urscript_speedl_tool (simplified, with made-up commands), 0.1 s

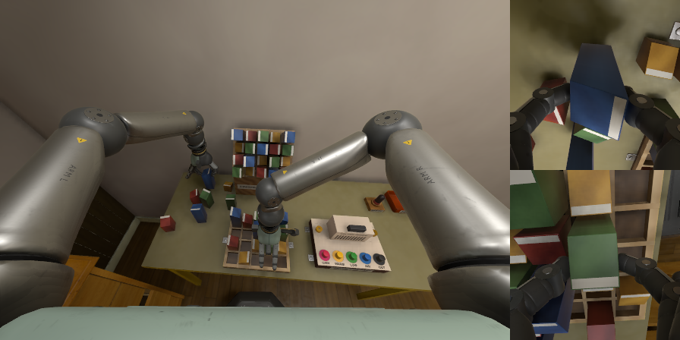R 51 670 222, 3 100 -1, -6 -1 -100, 34, tips 0 -27 144, 23 86 142, 0 24 146, -23 80 144. L -235 639 532, 0 100 0, 100 0 -4, 34, tips 0 27 145, 23 -90 139, 0 -25 146, -23 -90 139. Base. Camera 768, 0 75 66, 100 0 0

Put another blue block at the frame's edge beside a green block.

right: speedl(in_tool([0.000, 0.000, 0.000, 0.00, 0.00, 0.00]), a=5)
right: rq_move(216)
right: set_thumb([0.000, 0.000, 0.000])
right: set_index([0.000, 0.000, 0.000])
right: set_middle([0.000, 0.000, 0.000])
right: set_ring([0.000, 0.000, 0.000])
left: speedl(in_tool([-0.004, 0.006, -0.022, 0.00, 0.00, 0.00]), a=5)
left: rq_move(217)
left: set_thumb([0.000, 0.000, 0.000])
left: set_index([0.000, 0.022, 0.015])
left: set_middle([0.000, 0.000, 0.000])
left: set_ring([0.000, 0.009, 0.009])
set_base([0.000, 0.000, 0.00])
